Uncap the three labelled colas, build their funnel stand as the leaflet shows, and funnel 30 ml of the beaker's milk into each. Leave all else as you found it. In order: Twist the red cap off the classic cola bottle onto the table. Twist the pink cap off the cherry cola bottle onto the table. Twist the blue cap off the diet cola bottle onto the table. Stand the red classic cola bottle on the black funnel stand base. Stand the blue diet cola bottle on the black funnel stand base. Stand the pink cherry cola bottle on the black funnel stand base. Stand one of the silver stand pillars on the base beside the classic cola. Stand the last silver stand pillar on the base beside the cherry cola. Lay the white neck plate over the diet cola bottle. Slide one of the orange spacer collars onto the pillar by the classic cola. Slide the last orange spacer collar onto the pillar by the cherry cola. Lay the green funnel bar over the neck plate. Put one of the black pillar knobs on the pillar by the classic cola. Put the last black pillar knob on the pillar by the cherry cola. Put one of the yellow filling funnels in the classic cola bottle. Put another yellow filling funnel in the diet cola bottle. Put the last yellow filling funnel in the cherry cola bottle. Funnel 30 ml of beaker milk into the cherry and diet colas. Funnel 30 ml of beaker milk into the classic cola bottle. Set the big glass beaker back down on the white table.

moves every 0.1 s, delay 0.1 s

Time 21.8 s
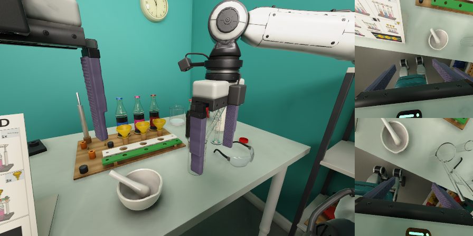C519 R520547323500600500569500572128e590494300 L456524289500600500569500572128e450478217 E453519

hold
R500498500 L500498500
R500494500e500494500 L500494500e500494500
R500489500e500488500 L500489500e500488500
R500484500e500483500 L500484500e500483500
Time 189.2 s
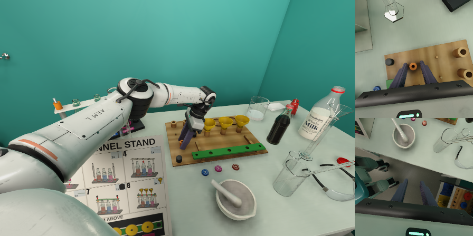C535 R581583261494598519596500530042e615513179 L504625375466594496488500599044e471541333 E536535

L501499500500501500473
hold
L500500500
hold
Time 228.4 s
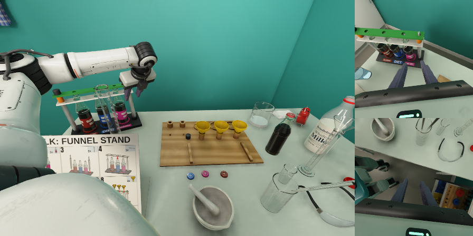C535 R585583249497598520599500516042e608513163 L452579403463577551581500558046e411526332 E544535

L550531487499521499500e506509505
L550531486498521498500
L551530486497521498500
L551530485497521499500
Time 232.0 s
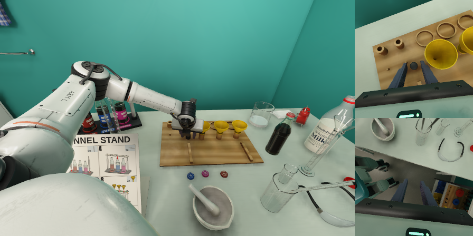C535 R585583249497598520599500516042e608513163 L514625391509586549598501480046e442533343 E544535

hold
hold
hold
hold
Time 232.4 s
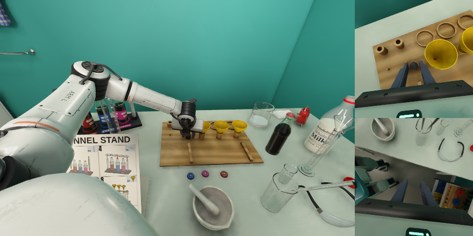C535 R585583249497598520599500516042e608513163 L514625391509586549598501480025e442533343 E544535

hold
hold
hold
L501495500
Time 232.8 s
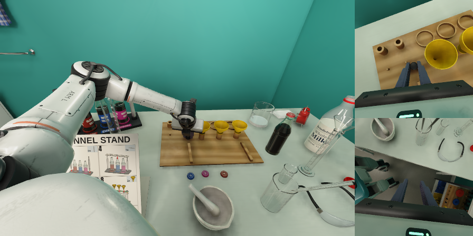C535 R585583249497598520599500516042e608513163 L514625391509586549598501480024e442533343 E544535

L500490500
L497484501500498500500
L493479504500496500500
L482472510500489500500
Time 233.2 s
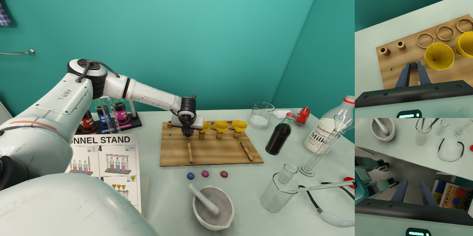C535 R585583249497598520599500516042e608513163 L512618392508586550599501483024e439531343 E544535

L470468515500482500500
L463464519500478500500e488488496
L460461520500477500500e490487496
L460459520500477500500e491488496
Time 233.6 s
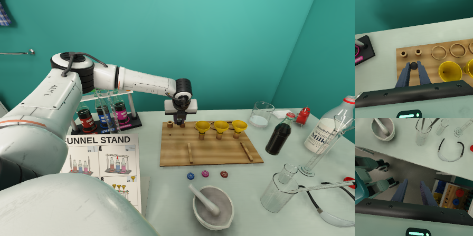C535 R585583249497598520599500516042e608513163 L497602399493587550599500514024e433526341 E544535

L460459520500477501500e494488496
L460460520500478501500
L460461520501479501500
L459461520501481501500
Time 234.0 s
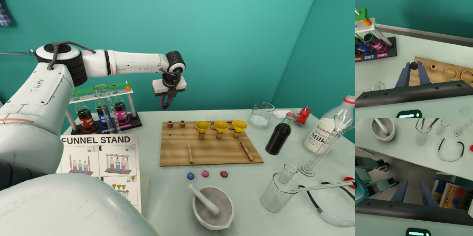C535 R585583249497598520599500516042e608513163 L479584408477587544589500546024e431521339 E544535

L459462521501482500500
L458465521500484500500
L457468522500486501500
L455471524501488501500
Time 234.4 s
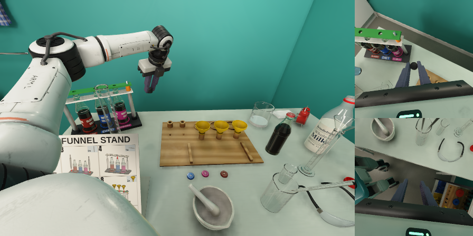C535 R585583249497598520599500516042e608513163 L461569418467587537574500567024e432518339 E544535

L454474524501490501500
L453480524501493501500
L456486523501496501500
L467492518501498501500
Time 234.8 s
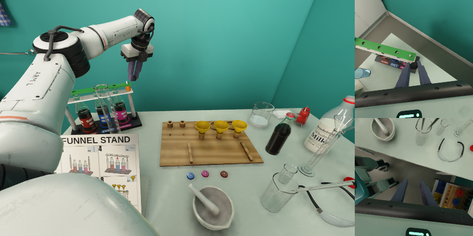C535 R585583249497598520599500516042e608513163 L441559428463587533566500575024e436516339 E544535

L479496512
L491498506
L498500502
hold
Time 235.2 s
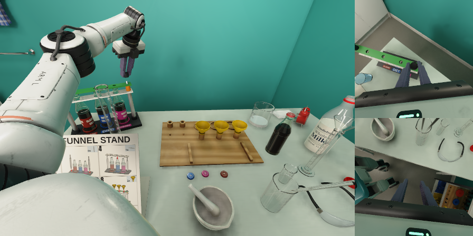C535 R585583249497598520599500516042e608513163 L435558431462586533566500575024e438516340 E544535

hold
hold
L499503500
L498506501
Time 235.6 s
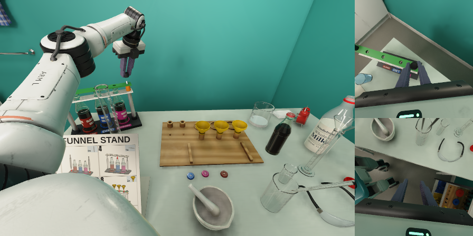C535 R585583249497598520599500516042e608513163 L435559432462586533566500575024e437517340 E544535

L497510502
L498512502
L499511501
L500510500
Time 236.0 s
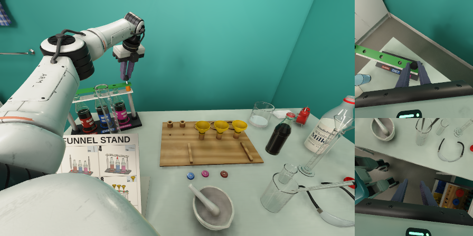C535 R585583249497598520599500516042e608513163 L434563432462586533566500575024e436518340 E544535

L500510500
L499513500
L499517500
L498521501
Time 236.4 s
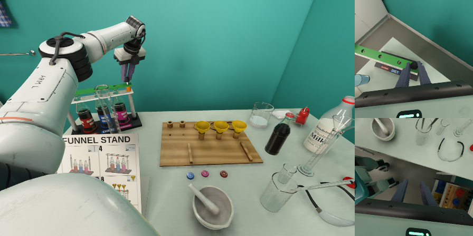C535 R585583249497598520599500516042e607513164 L435564433461585535566499575024e434519341 E544535

L497525502
L496530502
L495534502
L494538503
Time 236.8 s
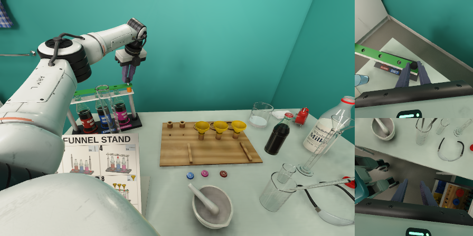C535 R585583249496598521599500516042e607513165 L435565433461584537566498575024e433520342 E544535

L494538504
L498508507499500500500
L498508508
R499499504
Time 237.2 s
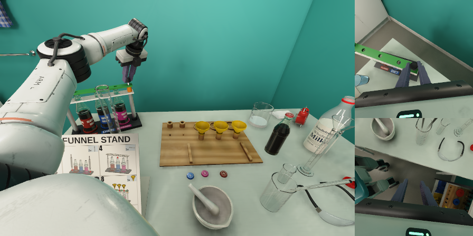C536 R585583249497598520599500516042e608513163 L436564433460584537566499575024e434519339 E544535

hold
hold
hold
L499507501
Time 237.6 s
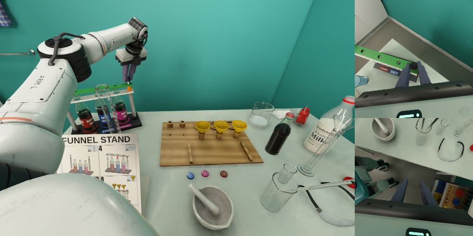C535 R585583249497598520599500516042e608513163 L436564433460584537566499575024e434519340 E544535

L499506501
L499505501
L499504500
L499503500
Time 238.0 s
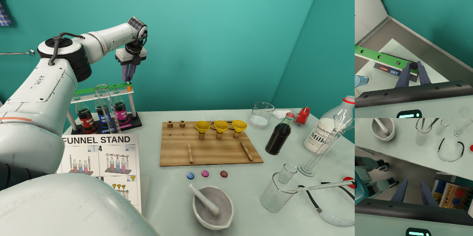C535 R585583249497598520599500516042e608513163 L436564433460584537566499575024e434519340 E544535

L499502500
L500501500
L500499500
L500495500
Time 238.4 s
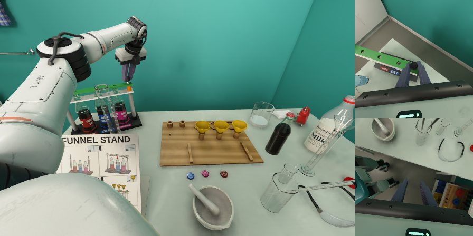C535 R585583249497598520599500516042e608513163 L435564433460584536566499575024e434519340 E544535

L500490501
L500487500
L501489500
L500493500
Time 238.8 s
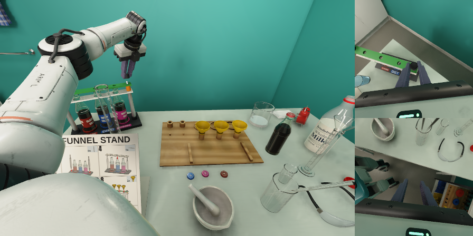C535 R585583249497598520599500516042e608513163 L435559433461585536566499575024e436517340 E544535

L500497500
hold
L500500500
hold
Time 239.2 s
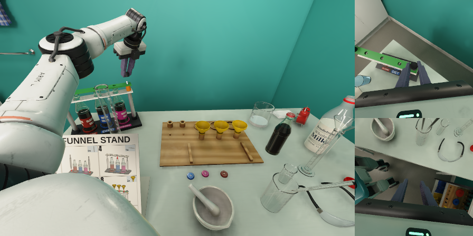C535 R585583249497598520599500516042e608513163 L435559433461585536566499575024e437517340 E544535

hold
L499503499
L499507498
L498510498
